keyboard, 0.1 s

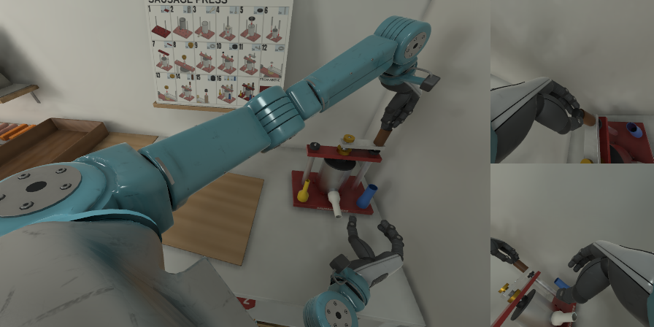R 280 402 237, 21 6 98, 98 1 -21, 50, tips 15 14 124, 21 79 125, 4 79 125. L 381 272 456, 0 100 0, -88 0 -47, 15, tips 15 -32 124, 23 -62 125, 6 -62 125. Base. Head 47 42. Camera 553, 0 67 74, 100 0 0

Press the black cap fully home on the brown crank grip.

L> s1 x15
